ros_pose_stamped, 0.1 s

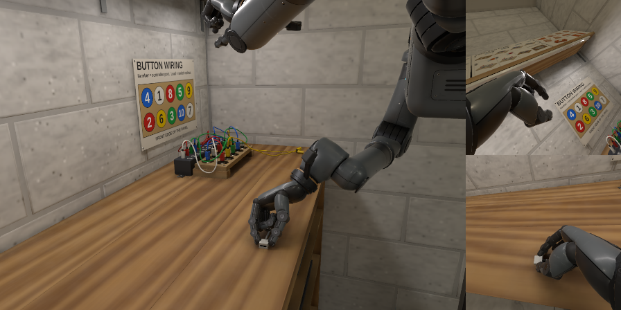R 365 258 873, -8 66 -74, 98 -7 -17, 3, tips 16 33 123, 25 60 125, 6 44 66, -13 41 58. L 537 125 1293, 71 -41 -57, -49 29 -82, 12, tips 17 -27 123, 25 -66 125, 6 -43 74, -13 -40 66. Base. Camera 153 840 1226, 42 -87 -27, -90 -43 -2
right_pose: {position: {x: 0.3652, y: 0.2579, z: 0.8730}, orientation: {x: -0.702, y: -0.616, z: -0.202, w: 0.296}}
right_gripper: {position: 0.0026}
right_thumb: {thumb_x: 0.0163, thumb_y: 0.0330, thumb_z: 0.1232}
right_index: {index_x: 0.0247, index_y: 0.0602, index_z: 0.1247}
right_middle: {middle_x: 0.0056, middle_y: 0.0440, middle_z: 0.0660}
right_ring: {ring_x: -0.0134, ring_y: 0.0412, ring_z: 0.0578}
left_pose: {position: {x: 0.5374, y: 0.1247, z: 1.2928}, orientation: {x: -0.441, y: 0.768, z: -0.401, w: 0.234}}
left_gripper: {position: 0.0117}
left_thumb: {thumb_x: 0.0169, thumb_y: -0.0267, thumb_z: 0.1233}
left_index: {index_x: 0.0253, index_y: -0.0663, index_z: 0.1250}
left_middle: {middle_x: 0.0056, middle_y: -0.0435, middle_z: 0.0745}
left_ring: {ring_x: -0.0131, ring_y: -0.0402, ring_z: 0.0663}
base: {forward: 0.0000, left: 0.0000, turn_left: 0.000}

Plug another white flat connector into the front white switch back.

right_pose: {position: {x: 0.3659, y: 0.2569, z: 0.8694}, orientation: {x: -0.703, y: -0.617, z: -0.201, w: 0.293}}
right_gripper: {position: 0.0000}
right_thumb: {thumb_x: 0.0191, thumb_y: 0.0543, thumb_z: 0.1153}
right_index: {index_x: 0.0227, index_y: 0.0400, index_z: 0.1163}
right_middle: {middle_x: 0.0056, middle_y: 0.0440, middle_z: 0.0643}
right_ring: {ring_x: -0.0132, ring_y: 0.0413, ring_z: 0.0576}
left_pose: {position: {x: 0.5383, y: 0.1249, z: 1.2924}, orientation: {x: -0.442, y: 0.768, z: -0.401, w: 0.234}}
left_gripper: {position: 0.0121}
left_thumb: {thumb_x: 0.0163, thumb_y: -0.0267, thumb_z: 0.1233}
left_index: {index_x: 0.0253, index_y: -0.0664, index_z: 0.1251}
left_middle: {middle_x: 0.0056, middle_y: -0.0435, middle_z: 0.0746}
left_ring: {ring_x: -0.0133, ring_y: -0.0402, ring_z: 0.0664}
